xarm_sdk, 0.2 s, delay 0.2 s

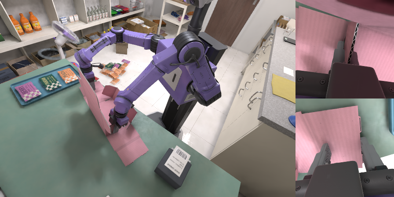R 543 -239 820, -1 6 -100, 17 -98 -6, 62. L 504 131 818, 27 7 -96, 26 -97 0, 6. Base. Camera 598 493 1502, -39 -54 -74, -88 46 14
right.set_servo_cartesian([543.4, -238.9, 820.2, -176.5, 0.0, 9.6])
right.set_gripper_position(559)
left.set_servo_cartesian([503.8, 130.7, 818.1, 179.9, -16.1, 15.2])
left.set_gripper_position(59)
base.move(0.0, 0.0, 0.0)

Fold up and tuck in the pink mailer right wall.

right.set_servo_cartesian([542.3, -228.7, 842.3, -173.6, -0.1, 9.7])
right.set_gripper_position(541)
left.set_servo_cartesian([503.4, 130.6, 809.0, 179.5, -16.1, 15.3])
left.set_gripper_position(0)
